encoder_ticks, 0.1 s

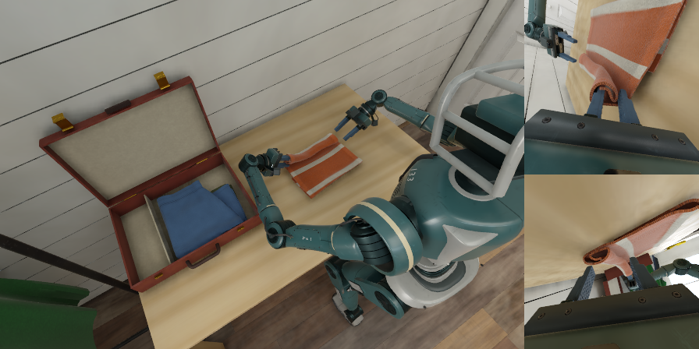R joints 42 30 -38 67 100 -76 114, 539 -121 53, 1 84 -54, -98 12 18, 63. L joints 40 29 -27 65 94 -86 -164, 537 166 57, -1 -83 -56, -13 55 -82, 24. Torso joints 389. Base. Camera -37 514 1006, 51 -20 -84, -49 -87 -9
2527,2385,1619,2811,3187,1183,3340,63,2499,2378,1746,2790,3115,1071,187,24,389,0,0,2048

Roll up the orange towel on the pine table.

2532,2357,1613,2809,3172,1200,3309,59,2499,2378,1746,2790,3115,1071,187,24,389,0,0,2048
